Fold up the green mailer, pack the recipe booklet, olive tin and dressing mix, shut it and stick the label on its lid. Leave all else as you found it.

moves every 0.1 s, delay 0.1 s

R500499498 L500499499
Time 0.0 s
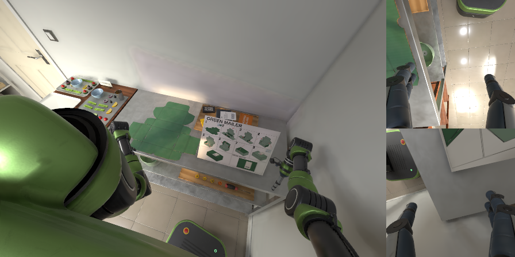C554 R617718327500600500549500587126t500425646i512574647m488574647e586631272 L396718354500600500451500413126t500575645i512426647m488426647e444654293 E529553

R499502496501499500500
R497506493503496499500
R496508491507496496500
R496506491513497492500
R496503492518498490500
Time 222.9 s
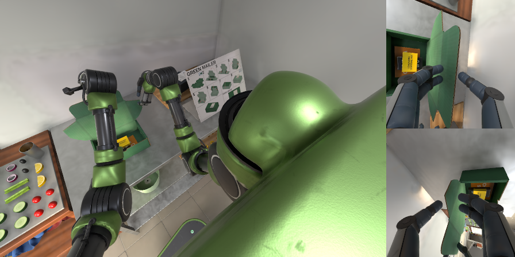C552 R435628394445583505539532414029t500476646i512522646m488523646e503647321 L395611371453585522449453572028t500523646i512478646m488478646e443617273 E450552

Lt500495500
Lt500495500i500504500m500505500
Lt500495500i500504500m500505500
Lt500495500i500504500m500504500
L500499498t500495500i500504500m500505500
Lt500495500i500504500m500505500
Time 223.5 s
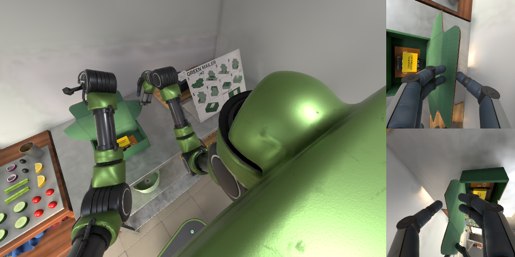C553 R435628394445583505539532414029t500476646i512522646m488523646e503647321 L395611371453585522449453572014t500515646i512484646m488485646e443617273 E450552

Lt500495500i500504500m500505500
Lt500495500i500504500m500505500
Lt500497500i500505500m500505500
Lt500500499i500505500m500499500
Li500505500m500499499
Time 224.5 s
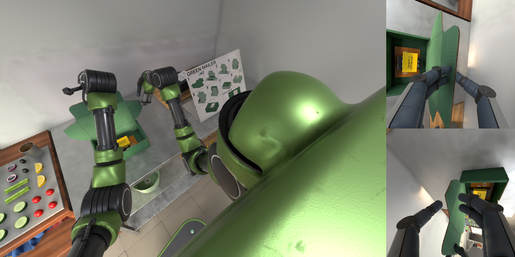C553 R435628394445583505539532414029t500476646i512522646m488523646e503647321 L395612371453585522449453572000t500509644i512493646m488490646e443617273 E450552

L504501491506500505500t500473483
L509503485512500509500t500474484
R500499498 L513505479517500512500
L514506477519500513500
L512507478520500513500
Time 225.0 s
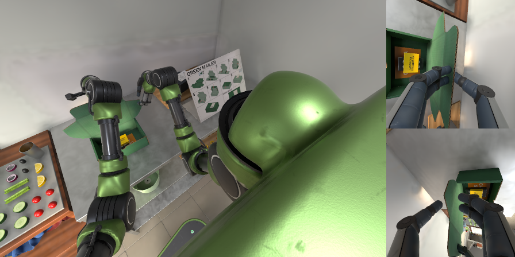C553 R435628394445583505539532414029t500476646i512522646m488523646e503647321 L398613367446577532454440566000t500508644i512494646m488492646e447629264 E450552

L510509481520500514500
L508510484519500514500
L508511487519500514500
L507513488519500513500
L506515490519500513500
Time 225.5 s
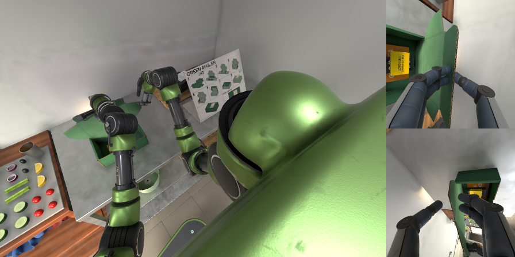C552 R435628394445583505539532414029t500476646i512522646m488523646e503647321 L402615361433555550467418546000t500508644i512494646m488492646e451643248 E450552

L505517491518500513500
L504520493517500512500
L502522495516500511500
L501523496515500511500
L500523498515500511500
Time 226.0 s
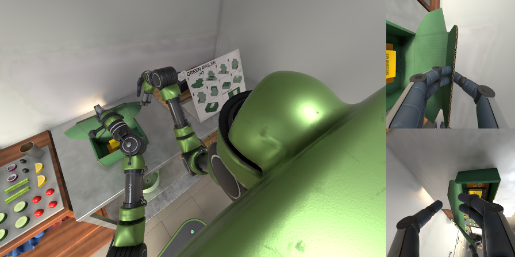C552 R435628394445583505539532414029t500476646i512522646m488523646e503647321 L404621358426529560482405524000t500508644i512494645m488493646e453649238 E450552

L499525499515500511500
L497527502515500511500t500476486i500522487m500522488
L495529504516500511500
L493530507516500511500
L493529508514501511500
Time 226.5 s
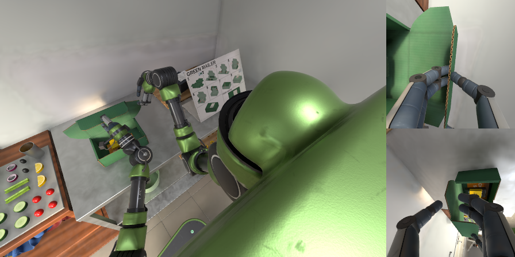C552 R435628394445583505539532414029t500476646i512522646m488523646e503647321 L403630359423503563498400502000t500506643i512493646m488494646e452649238 E450552

L494521507510501508500t500478488i500525486
hold
Li500527484m500521487
hold
hold
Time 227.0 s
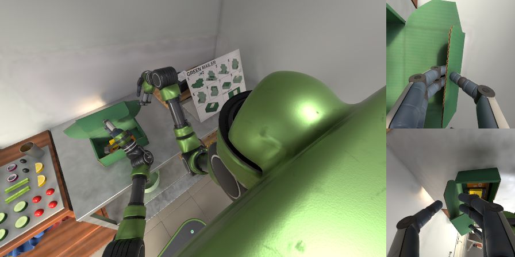C552 R435628394445583506539532414029t500476646i512522646m488523646e503647321 L402635361424488564507401490000t500506642i512491647m488494646e451646243 E450552

hold
L501500497496500497500t500489495i500515493m500511494
L503495493494500496500t500499500i500501500m500501500
L506490490491500494500t500502500i500499500m500498500
L507485488490500493500t500503500i500497500m500497500
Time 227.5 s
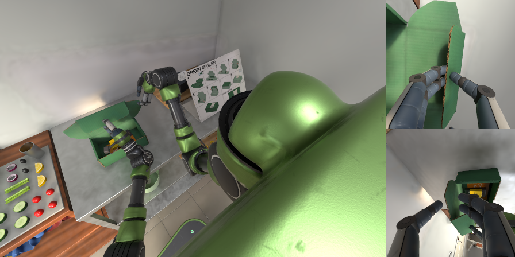C552 R435628394445583505539532414029t500476646i512522646m488523646e503647321 L403634360423494564503400494000t500508643i512490648m488492647e452648239 E450552

L507479487487502491500t500503500i500496499m500497499
L507476486486503490500t500508501i500491500m500490500
L507475484485505489500t500517501i500487499m500485500
L506477482486507489500t500519501
L505481480487508490500t500517501i500493500
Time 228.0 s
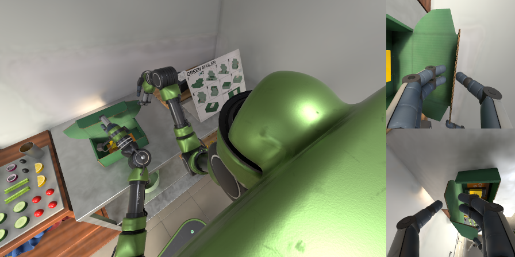C552 R435628394445583505539532414029t500476646i512522646m488523646e503647321 L405626355427518566489402514028t500525644i512479646m488480646e453652231 E450552

L503484477489509490500t500505501
L502486473492507489500t500496501
L499486470494506486500
L494485468495503483500t500495500
L487485468495500479500
